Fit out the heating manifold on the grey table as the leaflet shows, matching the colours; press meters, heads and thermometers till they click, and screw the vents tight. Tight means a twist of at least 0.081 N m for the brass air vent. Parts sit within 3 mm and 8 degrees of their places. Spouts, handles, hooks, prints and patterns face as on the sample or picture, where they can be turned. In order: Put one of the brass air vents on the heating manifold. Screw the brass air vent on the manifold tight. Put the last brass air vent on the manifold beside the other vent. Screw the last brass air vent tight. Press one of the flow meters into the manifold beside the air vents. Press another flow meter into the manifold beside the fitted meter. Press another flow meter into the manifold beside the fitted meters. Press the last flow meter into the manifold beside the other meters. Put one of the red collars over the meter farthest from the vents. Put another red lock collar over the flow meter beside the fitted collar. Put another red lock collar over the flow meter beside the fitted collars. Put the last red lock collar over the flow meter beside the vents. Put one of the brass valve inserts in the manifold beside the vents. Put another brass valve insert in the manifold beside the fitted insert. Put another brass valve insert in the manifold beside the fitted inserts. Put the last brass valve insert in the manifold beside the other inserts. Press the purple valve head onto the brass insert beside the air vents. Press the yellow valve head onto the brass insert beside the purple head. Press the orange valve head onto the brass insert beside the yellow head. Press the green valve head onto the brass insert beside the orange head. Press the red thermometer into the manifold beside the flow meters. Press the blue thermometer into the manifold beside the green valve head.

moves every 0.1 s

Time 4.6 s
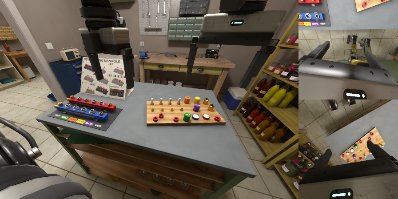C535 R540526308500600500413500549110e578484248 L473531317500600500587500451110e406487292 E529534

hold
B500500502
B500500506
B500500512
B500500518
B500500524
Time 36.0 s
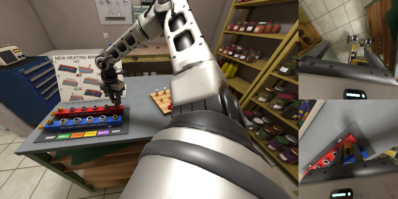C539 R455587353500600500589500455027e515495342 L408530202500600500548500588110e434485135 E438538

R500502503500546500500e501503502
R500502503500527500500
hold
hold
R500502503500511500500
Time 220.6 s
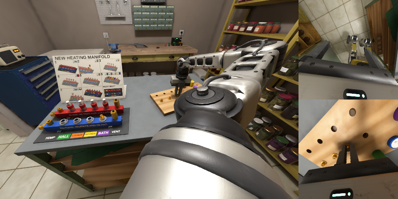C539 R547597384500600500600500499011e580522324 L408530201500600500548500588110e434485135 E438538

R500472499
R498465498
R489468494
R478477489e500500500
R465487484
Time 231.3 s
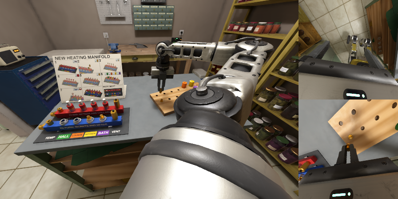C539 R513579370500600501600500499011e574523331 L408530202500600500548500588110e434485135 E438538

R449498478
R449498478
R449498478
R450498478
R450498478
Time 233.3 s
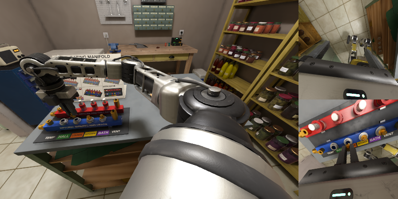C539 R413583328500600501600500499011e483538341 L408530201500600500548500588110e434485135 E438538

R500507500
hold
hold
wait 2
R500502501
R500504501
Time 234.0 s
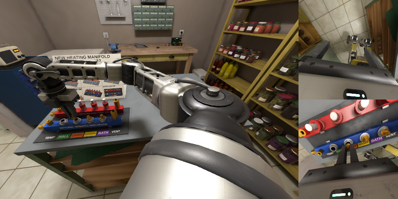C539 R413585328500600500600500499011e483539341 L408530202500600500548500588110e434485135 E438538

R500507500499500500500
R500510500
R500511500
R500512500
R500514500
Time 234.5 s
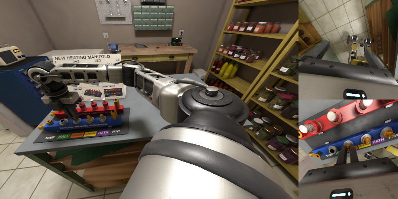C539 R413589328500600500600500499011e483541341 L408530202500600500548500588110e434485135 E438538

R500516500
R500513500
hold
hold
R500507500
R500502500500500499512
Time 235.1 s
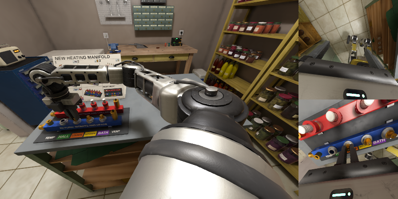C539 R413590328499600500600501499011e483542341 L408530202500600500548500588110e433485135 E438538

R500501500
R500500500
hold
hold
hold
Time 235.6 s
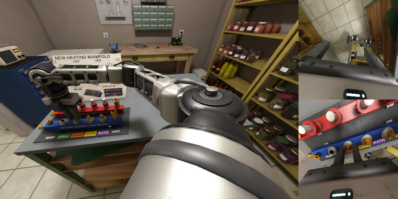C539 R413590328500600500600500499023e484542341 L408530201500600500548500588110e434485135 E438538

R500499500
R500492500
R501482500
R506472502
R512467506500500500503
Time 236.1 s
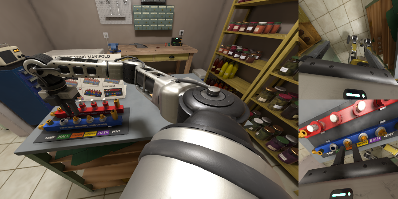C539 R415581328500600500600500499025e484539341 L408530202500600500548500588110e434485135 E438538

R525474511
R537486516
R546495520
R549501522
R550503522
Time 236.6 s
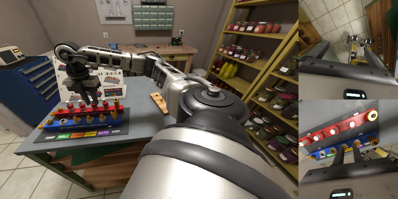C539 R434575337500600500600500499026e503537350 L408530201500600500548500588110e434485135 E438538

R551503522
R551502521
R551503521
R550503522
R550503522
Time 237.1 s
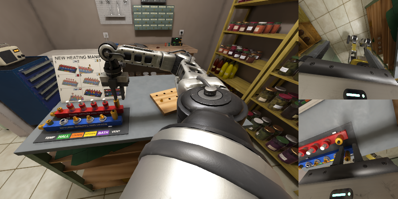C539 R465577350500600500600500499026e533536351 L408530201500600500548500588110e434485135 E438538

R551502522
R551502522
R550503522
R550503522
R551503522
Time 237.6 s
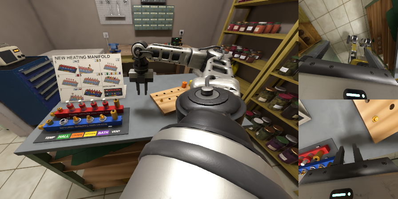C539 R493578361500600500600500499026e560530342 L408530201500600500548500588110e434485135 E438538

R551503522
R547504521e531495477
R543507519
R536513516
R529518512
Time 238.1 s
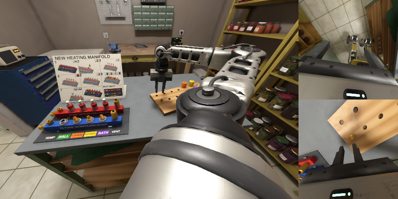C539 R515582370500600499600500499026e575527331 L408530202500600500548500588110e434485135 E438538

R516517507
R506514503
R501508501
hold
hold
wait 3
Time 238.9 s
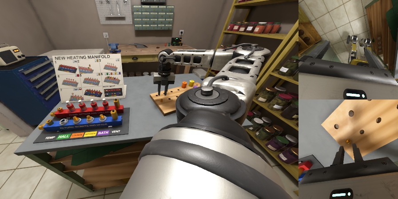C539 R519588372500600500600500499026e576526329 L408530202500600500548500588110e434485135 E438538

R500506500
R500513500
R500520500
R500524500501500500500
R500520499
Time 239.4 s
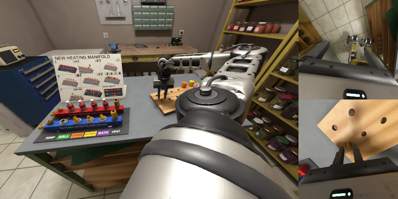C539 R519596372500600500600500499026e575526330 L408530201500600500548500588110e434485135 E438538

R500513499
R500507500
hold
hold
R500499500500500500482
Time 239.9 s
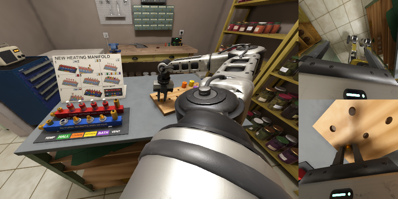C539 R519600372500600500600500499026e575526330 L408530201500600500548500588110e434485135 E438538

hold
hold
hold
R500499500500500500496
R500492500
R500483500e502503498
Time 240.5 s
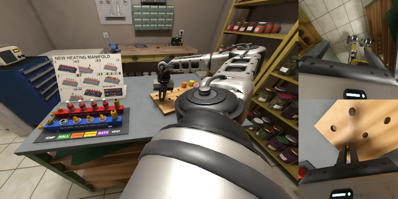C539 R519598372500600500600500499011e575526330 L408530201500600500548500588110e434485135 E438538

R500471500e503503497
R499461500e503501497
R496458498
R490460496
R478469492
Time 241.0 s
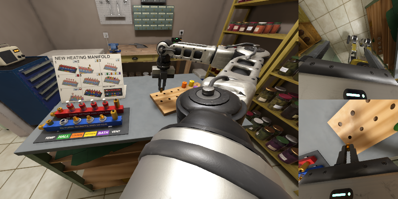C539 R516577371500600501600500498011e576526329 L408530202500600500548500588110e434485135 E438538

R467480487
R458490483
R452496481
R450500481
R450501481
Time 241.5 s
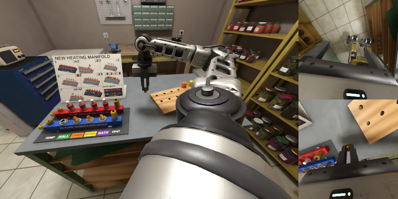C539 R494573363501600501600499499011e562530341 L408530202500600500548500588110e434485135 E438538

R450500480
R451500480
R450500481
R450500481e452506513
R450500480
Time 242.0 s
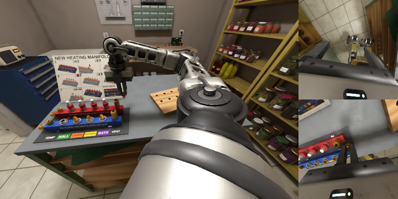C539 R464573351501600500600499499011e536535351 L408530201500600500548500588110e434485135 E438538

R451500480500500501500
R451501481
R450500481
R450500480
R451500480
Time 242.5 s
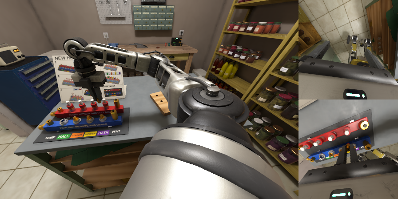C539 R437573341500600500600500499011e508537351 L408530202500600500548500588110e434485135 E438538

R451500481e454493487
R451500481e454487483 Le500500500
R451500481
R452501481
R455505483
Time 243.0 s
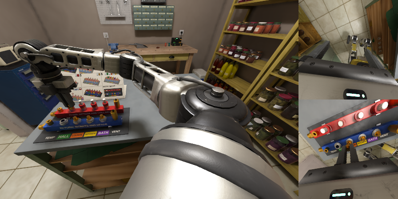C539 R410573331500600500600500499011e482533341 L408530202500600500548500588110e434485135 E438538

R461511485
R471519489
R480525493
R490523497
R497515499
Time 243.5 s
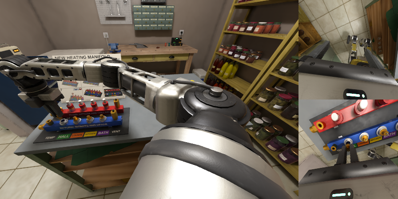C539 R398584326500600500600500499011e470536330 L408530202500600500548500588110e434485135 E438538

R500507500
hold
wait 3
R500501500
R500503500
R500507500
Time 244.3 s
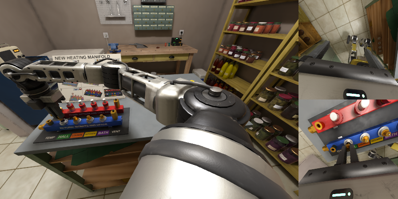C539 R398585326500600500600500499011e470537331 L408530202500600500548500588110e434485135 E438538

R500510500
R500512500
R500513500
R500517501
R500520501
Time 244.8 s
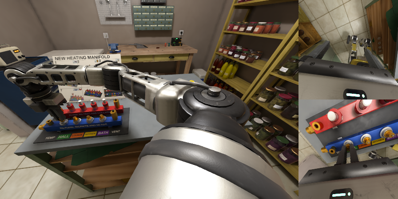C539 R398588326499600500600501499011e470539331 L408530202500600500548500588110e433485135 E438538

R500519501
hold
hold
R500507500
R500502500500500499512
R500500500
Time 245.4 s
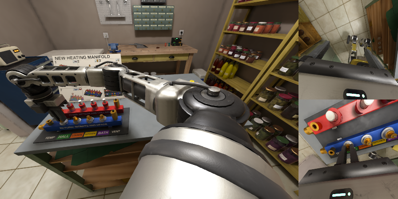C539 R398590326499600500600501499011e470539331 L408530201500600500548500588110e434485135 E438538

hold
hold
R500498500
R500492500
R501483500
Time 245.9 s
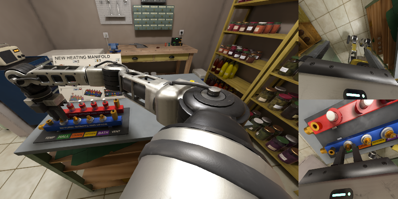C539 R398588326500600500600500499023e470539331 L408530201500600500548500588110e434485135 E438538

R504471502500501500500
R509465504499503500523
R521470509499507500500
R533482513500510500500
R542493517500513500500
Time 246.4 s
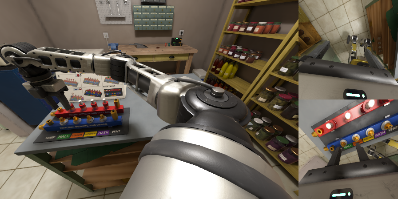C539 R407574330499600500599501489046e478533337 L408530202500600500548500588110e434485135 E438538

R547500519500514499500
R550503520500515499500
R551504520500516499500
R551504520499516499500
R550504521499515500500
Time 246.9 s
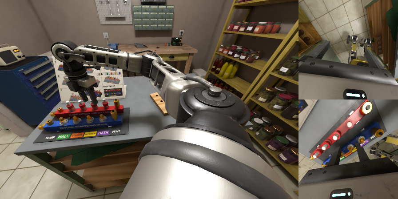C539 R434575340500600500592500461046e504536350 L408530201500600500548500588110e434485135 E438538

R550504521500515500500
R551504520500516499500
R551503520499516499500
R550503521499515500500
R550504521500515500500
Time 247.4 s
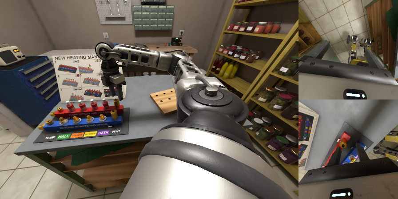C539 R462577351499600500577500436046e533535351 L408530201500600500548500588110e434485135 E438538

R550504520500515499500
R550503520500516499500
R550503520500516499500
R550503520500515500500
R550503521500515500500
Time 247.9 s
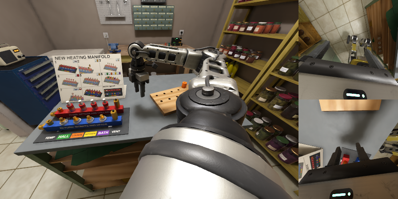C539 R487578361500600500557500418046e559531343 L408530201500600500548500588110e434485135 E438538

R550503521500515500500e536492477
R550504520500515499500e530495478
R550504520500515499500
R550503521500516500500
R551503521500516500500
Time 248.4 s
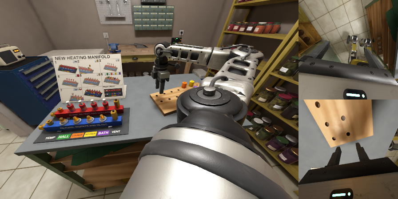C539 R514580372500600500532500405046e575527330 L408530202500600500548500588110e434485135 E438538

R551503520500515500500
R550503520500515499500e513499485
R550503520500516499500
R550504521501516500500
R550504521501515500500
